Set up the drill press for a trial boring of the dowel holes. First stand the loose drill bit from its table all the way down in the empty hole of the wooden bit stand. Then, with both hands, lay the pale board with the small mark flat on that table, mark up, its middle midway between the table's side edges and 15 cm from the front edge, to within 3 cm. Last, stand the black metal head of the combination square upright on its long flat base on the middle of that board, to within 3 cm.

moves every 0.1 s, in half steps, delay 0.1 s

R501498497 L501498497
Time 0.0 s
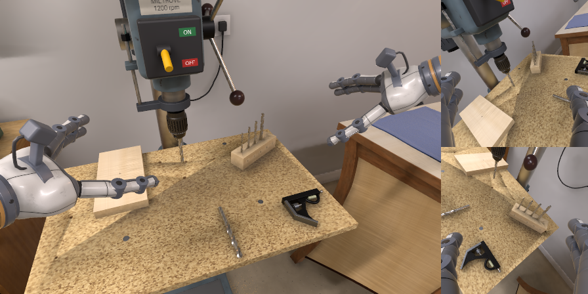C535 R558562366435560546531466589126t500425646i512574647m488574647e596532315 L455558328540528587579538452126t500575645i512426647m488426647e450545258

hold
hold
L500498500
hold
R500498500
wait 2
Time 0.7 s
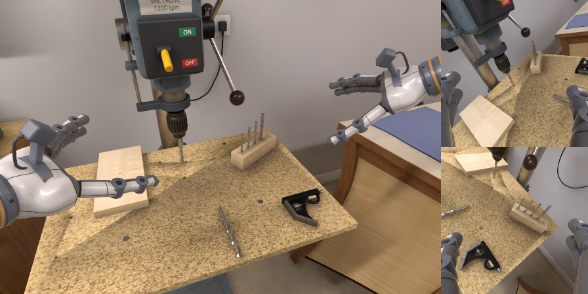C535 R558562367435560546531466589126t500425646i512574647m488574647e596532315 L455558328540528587579538452126t500575645i512426647m488426647e450545258

hold
Rt500501500i500499500m500499500
R498500496502494495500t500509500i500491500m500491500
R494504496503486488500t500512500i500488500m500488500
R486510493506474480500t500511500i500489500m500489500
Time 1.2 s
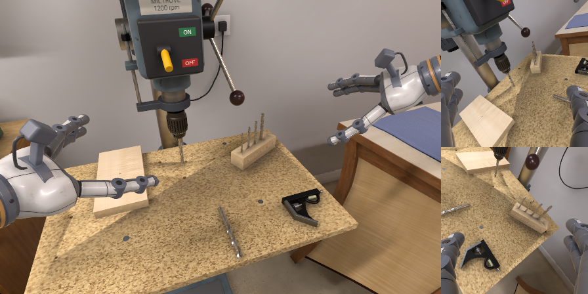C535 R558562366435562544528465589121t500430646i512568647m488568647e596532315 L455558328540528587579538452126t500575645i512426647m488426647e450545258

R478518491509466472500t500508499i500490499m500490499
R472526487511460468500t500507500i500489500m500489500
R465530483511456466500t500506500i500489500m500489500
R457536480511454466500t500506500i500488500m500488500
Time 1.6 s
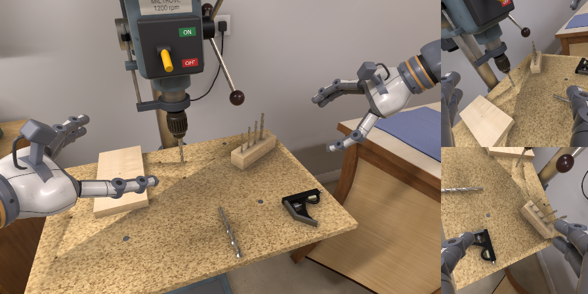C535 R553568364439572532496456590096t500441646i512555647m488555647e591530320 L455558328540528587579538452126t500575645i512426647m488426647e450545258

R451540477511454468500t500507500i500489497m500489497
R445546473510452471500t500508499i500489492m500489492
R440550471510452471500t500508500i500488486m500488486
R436554468510452471500t500509498i500488487m500488487
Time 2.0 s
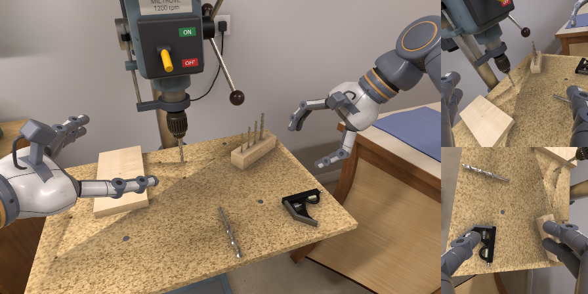C535 R542577359449584519456455578073t500450645i512540642m488540642e579532323 L455558328540528587579538452126t500575645i512426647m488426647e450545258

R434554467509452472500t500509494i500489491m500489491
R431556466508450474500t500509490i500489496m500489496
R429558467508450474500t500510487i500490499m500490499
R428558465508450474500t500511489i500494499m500494499
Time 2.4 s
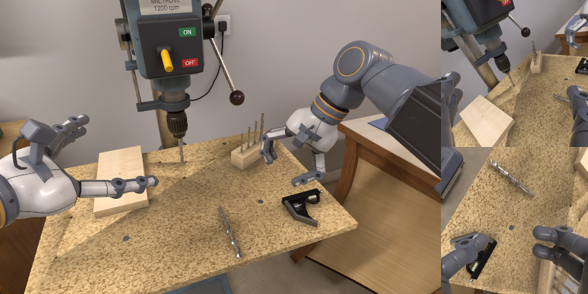C535 R528590352462592508423464552048t500461638i512526631m488526631e561537324 L455558328540528587579538452126t500575645i512426647m488426647e450545258

R431558466508450474500t500509493i500496500m500496500
R434556467509448476500t500507497
R437556470507448477500t500506500i500499500m500499500
R445552473505448478500t500505500
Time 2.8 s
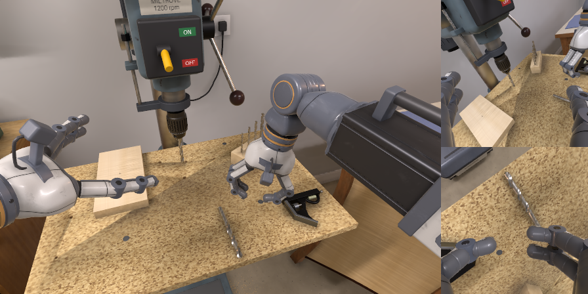C535 R513603345479598502404479517032t500472629i512521631m488521631e541545323 L455558328540528587579538452126t500575645i512426647m488426647e450545258

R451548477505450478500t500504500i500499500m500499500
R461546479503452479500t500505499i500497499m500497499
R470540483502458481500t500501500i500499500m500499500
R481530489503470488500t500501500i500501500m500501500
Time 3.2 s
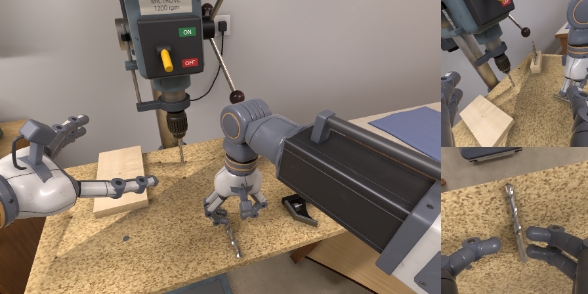C535 R503614341495600499402495481025t500478629i512520630m488520630e523553321 L455558328540528587579538452126t500575645i512426647m488426647e450545258

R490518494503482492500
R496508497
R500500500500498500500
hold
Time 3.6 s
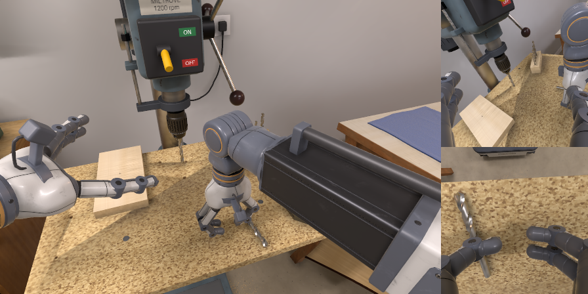C535 R501618340500600500405500469026t500478629i512521631m488521631e517557320 L455558328540528587579538452126t500575645i512426647m488426647e450545258

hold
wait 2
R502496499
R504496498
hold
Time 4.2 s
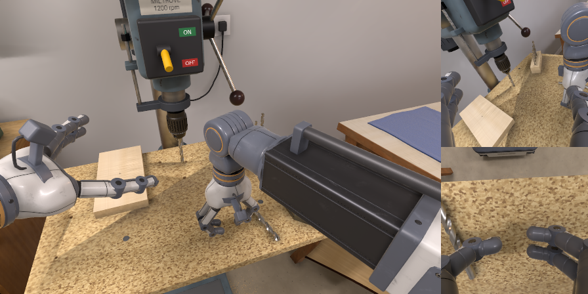C535 R501618340500600500405500469026t500478629i512521631m488521631e517557320 L455558328540528587579538452126t500575645i512426647m488426647e450545258

hold
hold
R511498504500498500500
R525498510500496500500
R543500520500492500500
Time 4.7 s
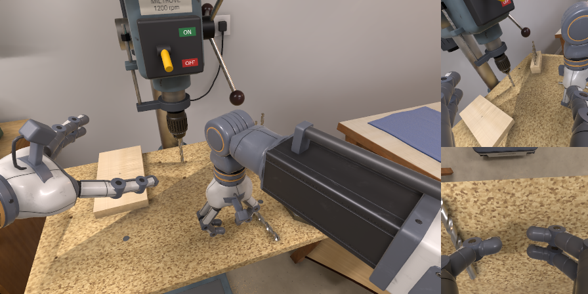C535 R502618340500600500405500469026t500478629i512521631m488521631e518557320 L455558328540528587579538452126t500575645i512426647m488426647e450545258

R558502528500488500500
R568504532500488500500
R568506532500488500500
R557512526502490499500
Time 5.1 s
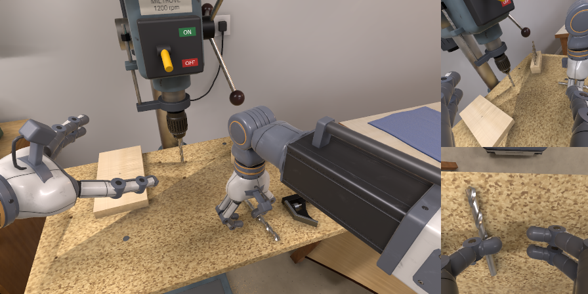C535 R514619346500600500408500462026t500478629i512521631m488521631e528557325 L455558328540528587579538452126t500575645i512426647m488426647e450545258

R540520519501492497500
R522528509
R511532504500498500500
R504528500
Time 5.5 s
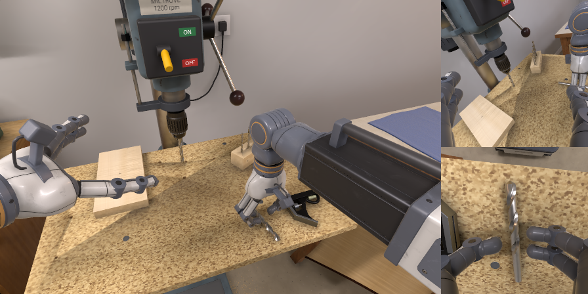C535 R522623350501600500410500456026t500478629i512521631m488521631e534561328 L455558328540528587579538452126t500575645i512426647m488426647e450545258

R502520499t500504500i500496500m500496500
R499512498t500505500i500495500m500495500
R502512499
Rt500503501i500496501m500496501
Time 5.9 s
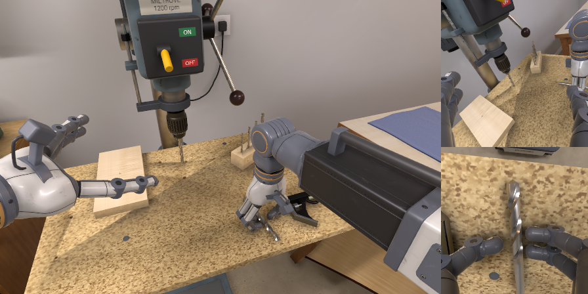C535 R523627350500600500410500456022t500480629i512519630m488519630e535564328 L455558328540528587579538452126t500575645i512426647m488426647e450545258

Ri500496501m500496501
Rt500502501i500496501m500496501
Rt500502501i500496501m500496501
Rt500503501i500496501m500496501
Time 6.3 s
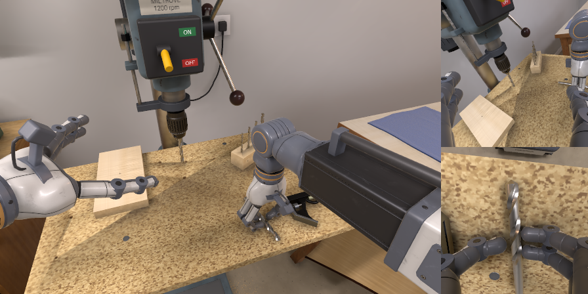C535 R523627350500600500410500456015t500483628i512515630m488515630e535564328 L455558328540528587579538452126t500575645i512426647m488426647e450545258

Rt500503501i500496501m500496501
Rt500503501i500496501m500496501
Rt500498501i500501501m500501501
Rt500501500i500500501m500499500
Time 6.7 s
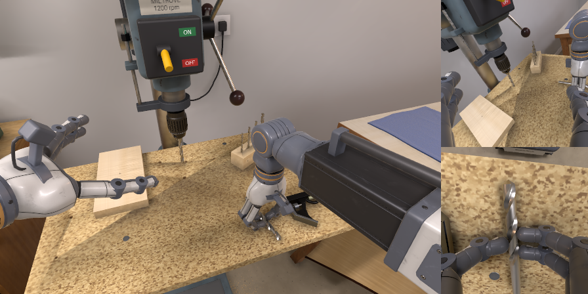C535 R523627350500600500410500456009t500485628i512511629m488511629e535564328 L455558328540528587579538452126t500575645i512426647m488426647e450545258

R502510499t500503498i500498499m500498499
R502506499t500505498i500497499m500497499
R502502499
R502494499i500496500m500496500
R502484499t500504499i500496499m500496499
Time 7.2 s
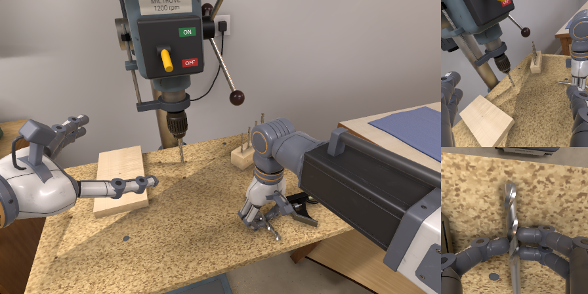C535 R523627350500600500410500456007t500486628i512511629m488511629e535564328 L455558328540528587579538452126t500575645i512426647m488426647e450545258

R502472499t500505499i500495499m500495499
R501466497t500505498i500495498m500495498
R501468497t500506498m500495498
R500476500t500506497i500494497
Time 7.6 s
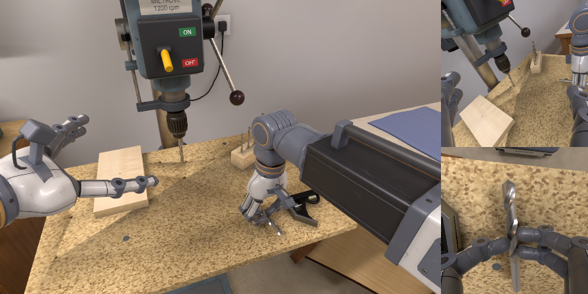C535 R523622350500600500410500456006t500487629i512510630m488510630e535561328 L455558328540528587579538452126t500575645i512426647m488426647e450545258

R500486500
hold
hold
R503492505498508505500t500508496i500493497m500493497
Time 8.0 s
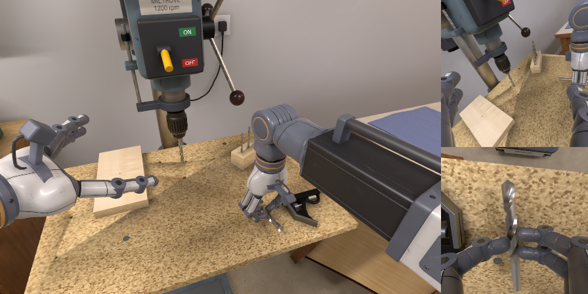C535 R523620350500600500410500456006t500487629i512510630m488510630e535558328 L455558328540528587579538452126t500575645i512426647m488426647e450545258

R505486515497518512500t500513492i500489494m500489494
R507480528492530521500t500517489i500486492m500486492
R508478540488540530500i500486491m500486491
R511476552486548535500i500485491m500485491
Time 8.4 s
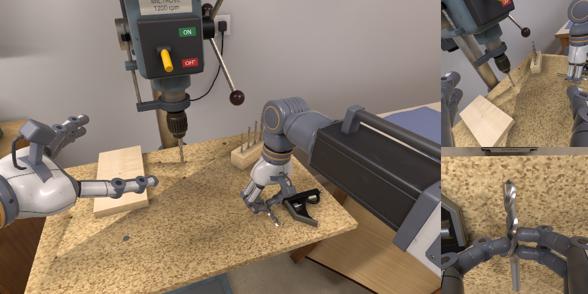C535 R523617355489599497405488472004t500488629i512509630m488509630e539557332 L455558328540528587579538452126t500575645i512426647m488426647e450545258

R515474559485552538500
R516470567482552537500
R516470572481552535500
R519468577480552536500
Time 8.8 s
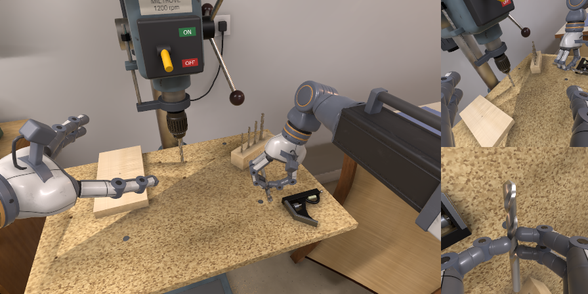C535 R525612368461592494408462511004t500488629i512509630m488509630e554556345 L455558328540528587579538452126t500575645i512426647m488426647e450545258

R522468580477552535500
R523468582475550536500
R523468582475550536500
R525466581475548536500
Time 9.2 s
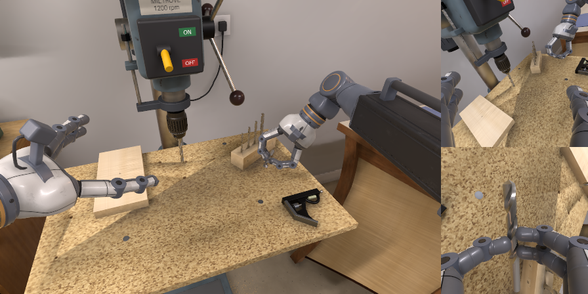C535 R529605386437578499433446550004t500488629i512509630m488509630e569557360 L455558328540528587579538452126t500575645i512426647m488426647e450545258

R527466580472548535500
R526468578471548536500
R525470577469546537500
R523470573470544539500
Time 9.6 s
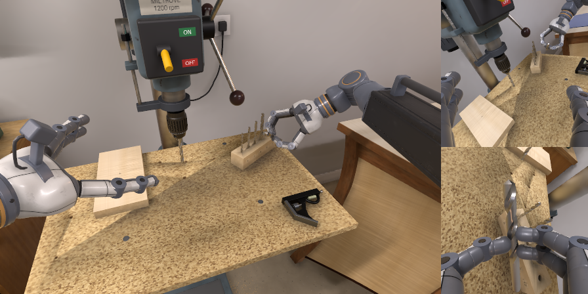C535 R534598403420560510471447580004t500488629i512509630m488509630e582560371 L455558328540528587579538452126t500575645i512426647m488426647e450545258

R523472567470544539500
R521474563468542540500
R518476558468540540500
R517480554467540542500
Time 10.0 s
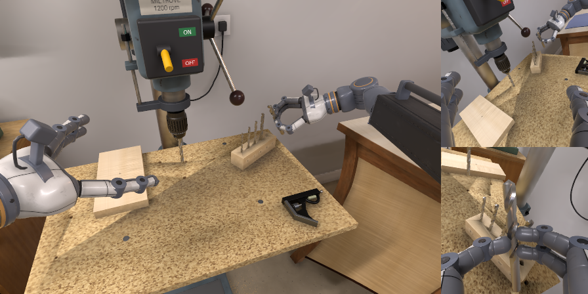C535 R538593419411539525511466593004t500488629i512509630m488509630e591566378 L455558328540528587579538452126t500575645i512426647m488426647e450545258

R511484548467540542500
R506488541468538544500
R501492535468536544500
R495496527468532544500
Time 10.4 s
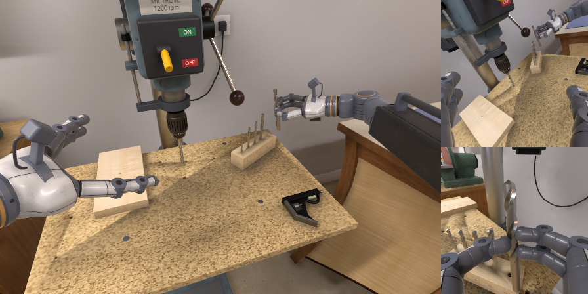C535 R541590429412519543544498590004t500488629i512509630m488509630e593573378 L455558328540528587579538452126t500575645i512426647m488426647e450545258

R490500520471530542500
R489502514478522533500
R493502508485514520500
R496498502494508510500
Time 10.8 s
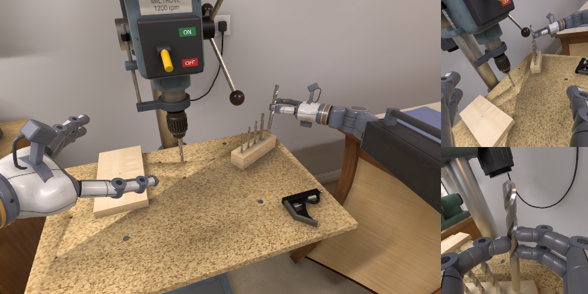C535 R539590434418506557556528578004t500488629i512509630m488509630e589581375 L455558328540528587579538452126t500575645i512426647m488426647e450545258

hold
hold
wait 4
R499496498
hold
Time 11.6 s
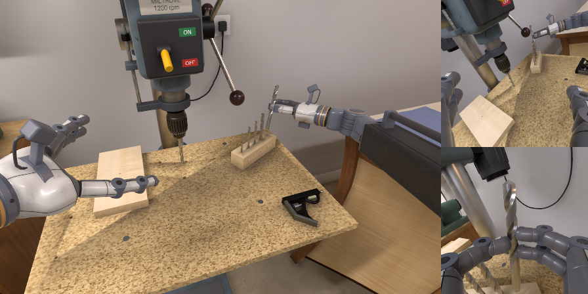C535 R538590435419505559557531576004t500488629i512509630m488509630e588582374 L455558328540528587579538452126t500575645i512426647m488426647e450545258

hold
R501496497
hold
R501500497
R501506497
R503514496501500502500
R502520495
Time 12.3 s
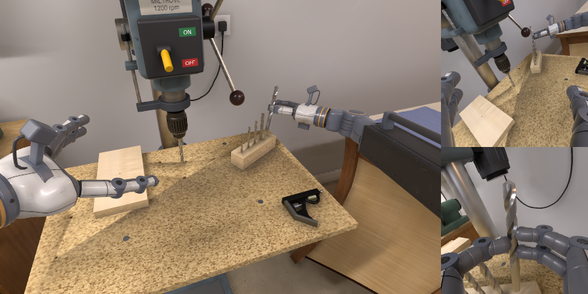C535 R538591434419505559557531576004t500488629i512509630m488509630e588583374 L455558328540528587579538452126t500575645i512426647m488426647e450545258

R503520496
R501516497
R501510497
R501506497
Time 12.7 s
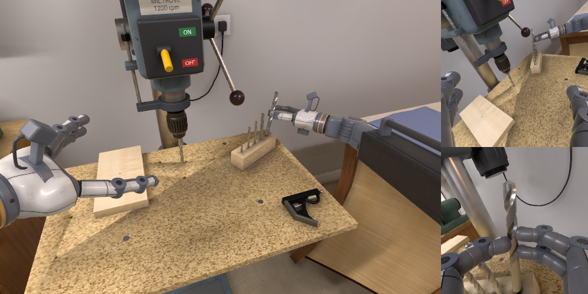C535 R539596434419504559557531576004t500488629i512509630m488509630e588587374 L455558328540528587579538452126t500575645i512426647m488426647e450545258

R503504501
hold
R504498503502500499500
R503496501504498498500
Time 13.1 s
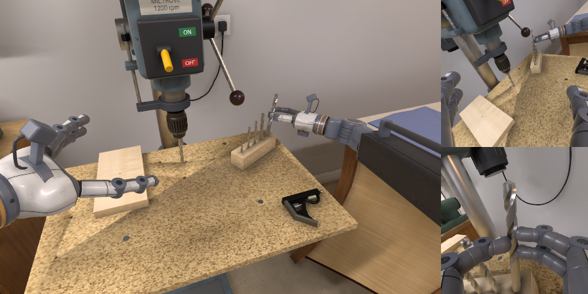C535 R539597435419504559557531576004t500488629i512509630m488509630e588589374 L455558328540528587579538452126t500575645i512426647m488426647e450545258

R501496497507496497500
R499496494511494495500
R496496491516492492500
R494496487517490490500
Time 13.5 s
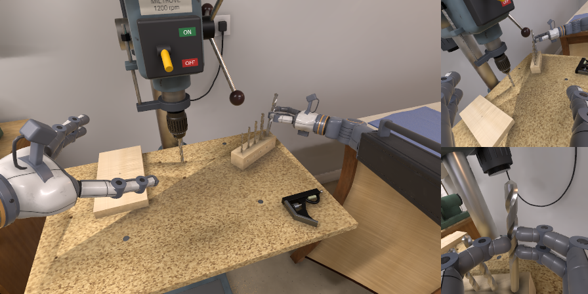C535 R539597434417503556555524580004t500488629i512509630m488509630e589589375 L455558328540528587579538452126t500575645i512426647m488426647e450545258

R491496486519488489500
R491496486519488489500
R492498488517488490500
R494498487515490489500
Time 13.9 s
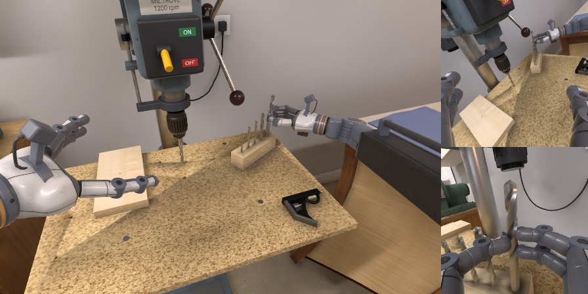C535 R537597432414502550550511586004t500488629i512509630m488509630e589589377 L455558328540528587579538452126t500575645i512426647m488426647e450545258

R495500489512492492500
R496500491508494494500
R497500495
hold
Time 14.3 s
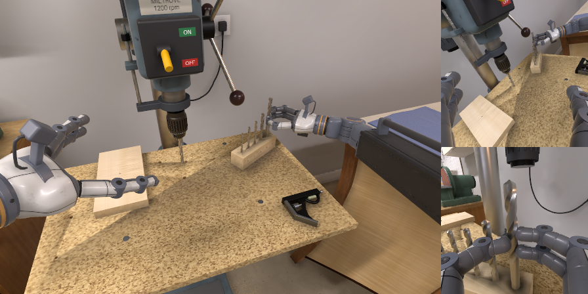C535 R535598430411504545545500589004t500488629i512509630m488509630e589589378 L455558328540528587579538452126t500575645i512426647m488426647e450545258

R501498497
hold
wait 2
R499500498
R499506498
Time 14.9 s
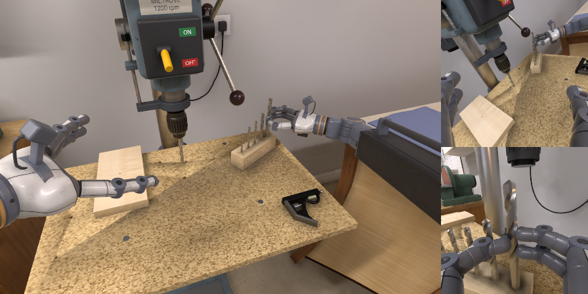C535 R535598430411504545545500589004t500488629i512509630m488509630e589589378 L455558328540528587579538452126t500575645i512426647m488426647e450545258

R501514497
R501520497
R501520497
R501516497
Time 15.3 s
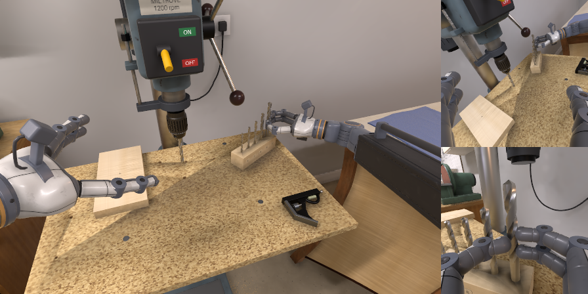C535 R535602430411504545545500589004t500488629i512509630m488509630e589592378 L455558328540528587579538452126t500575645i512426647m488426647e450545258

R501510497
R501504497t500513492i500489494m500489493
Rt500504498i500496498m500496498
Rt500499500i500501500m500501500
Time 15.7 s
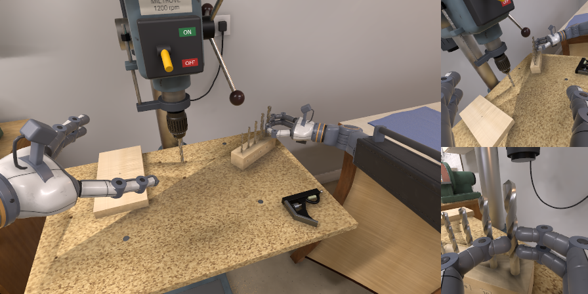C535 R535604430411504545545500589004t500488629i512509630m488509630e589595378 L455558328540528587579538452126t500575645i512426647m488426647e450545258

R499498498t500498500i500502500m500502500
Rt500497500i500503500m500503500
Rt500496499i500504499m500504499
R501498497t500493500i500507499m500508499
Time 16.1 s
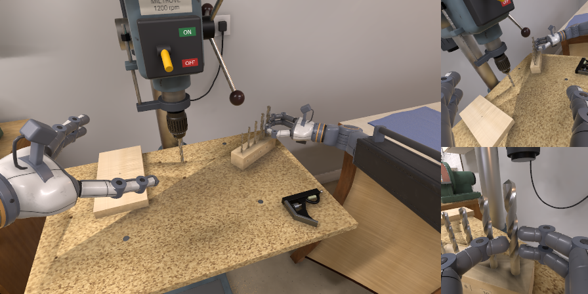C535 R535604430411504545545500589010t500485630i512512631m488512631e589595378 L455558328540528587579538452126t500575645i512426647m488426647e450545258

Rt500496500i500506500m500506500
hold
hold
Rt500501500
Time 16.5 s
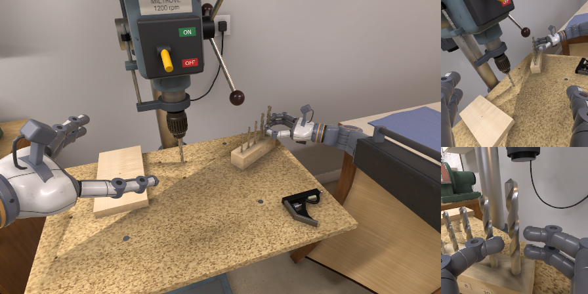C535 R535604429411504545545500589021t500480629i512518630m488518630e589595378 L455558328540528587579538452126t500575645i512426647m488426647e450545258

R505496496
R512494492
R521490488
R529484486
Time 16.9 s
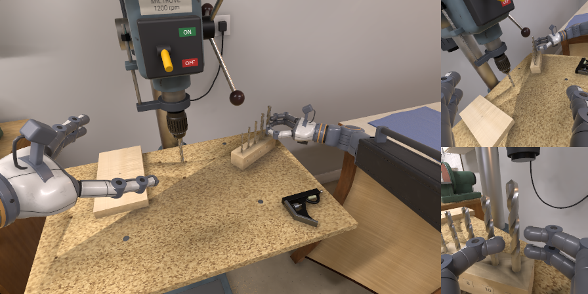C535 R537604429411504545545500589020t500481629i512518631m488518631e590595377 L455558328540528587579538452126t500575645i512426647m488426647e450545258

R531472485
R528462485
R522462485
R515470490
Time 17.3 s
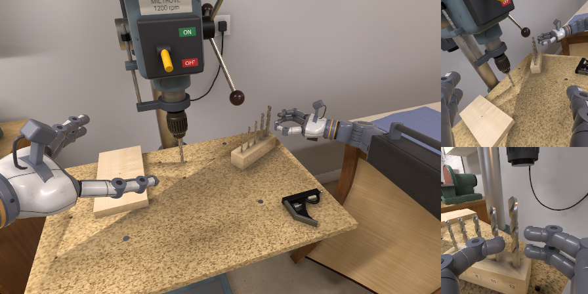C535 R543598426411504545545500589020t500481629i512518631m488518631e595591374 L455558328540528587579538452126t500575645i512426647m488426647e450545258

R509482496
hold
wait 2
Rt500498502i500502502m500502502
Rt500487511i500514511m500514511
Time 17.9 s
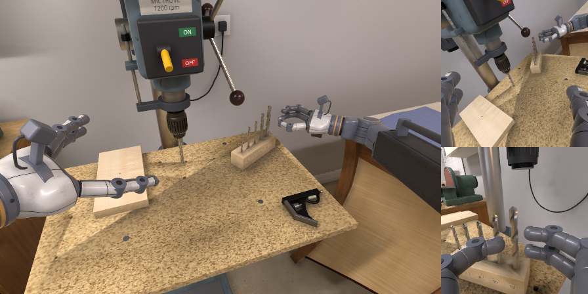C535 R544596425411504545545500589020t500481629i512518631m488518631e597587373 L455558328540528587579538452126t500575645i512426647m488426647e450545258

Rt500468518i500534518m500534518
Rt500454514i500544514m500544514
Rt500460507i500538506m500539506
Rt500473499
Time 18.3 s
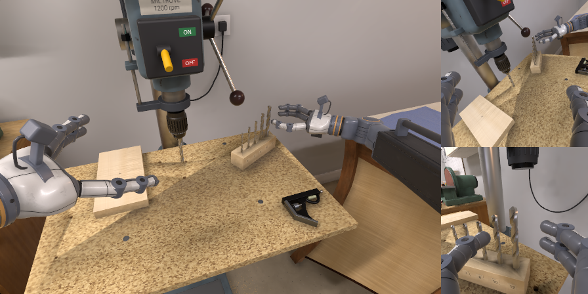C535 R544596425411504545545500589077t500453647i512547648m488547648e597587373 L455558328540528587579538452126t500575645i512426647m488426647e450545258

Rt500487498i500514498m500514498
Rt500494498
hold
R500494491498500501500t500510500i500491500m500492500 L499500498499500498500t500492500i500509500m500509500
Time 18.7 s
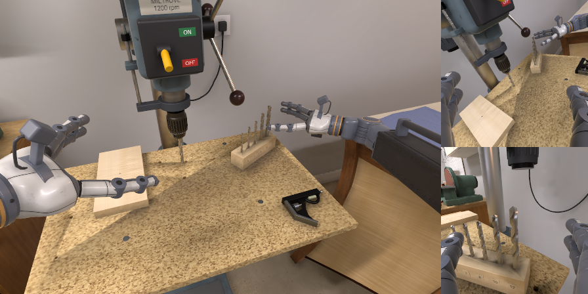C535 R544596425411504545545500589126t500426646i512573647m488573647e597587373 L455558328540528587579538452126t500575645i512426647m488426647e450545258

R502490481496498500500t500512500i500488500m500488500 L495506503496498497500t500488500i500512500m500512500
R500486462489496496500t500512500i500489500 L488514508490498494500t500489500i500511500m500511500
R493486443481492493500t500508499i500491499m500490499 L484522512484496490500t500491500i500511500m500511500
R483492426473488490500t500506499i500490499m500490499 L478526515481494487500t500493500i500511500m500511500
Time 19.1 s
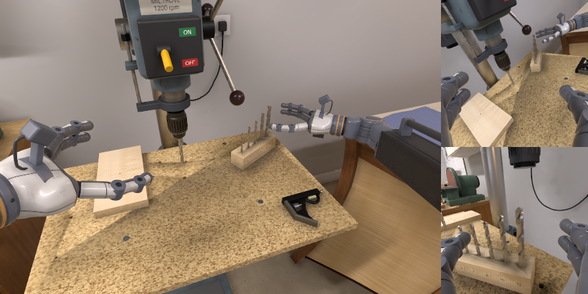C535 R544595421410507544544503590109t500437646i512562647m488563647e597585370 L454560329540530587580534451110t500565646i512437647m488437647e449545260

R473502420467486487500t500505500i500490500m500489500 L475530516479492483500t500494500i500511500m500511500
R463508418466488485500t500506500i500489500m500488500 L474534519476492482500t500494500i500511500m500511500
R456512421469490486500t500507500i500488500m500488500 L472536520477492484500t500494500i500511500m500511500
R452514423472492487500t500508500i500488500m500488500 L470536521478492486500t500493500i500511500m500511500
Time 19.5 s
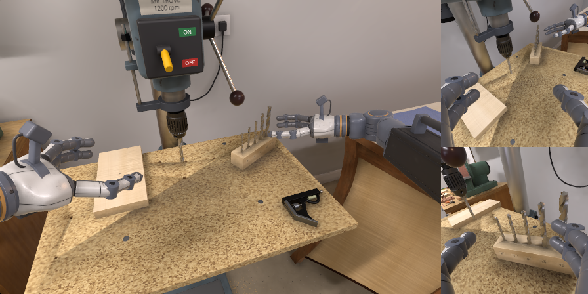C535 R538595405408523533537520591090t500444646i512551647m488551647e593577360 L448567333539539583586517451090t500557646i512449647m488449647e444546265

R447514425473494486500t500508500i500488500m500488500 L468536522478492486500t500492500i500511500m500511500
R443514427477496484500t500508500i500488500m500488500 L466536523479490488500t500491500i500512500m500512500
R440512429478498486500t500508500i500488500m500488500 L466536523479490488500t500491500i500512500m500512500
R437512432478500486500t500509500i500488500m500488500 L467536520479490488500t500491500i500512500m500512500
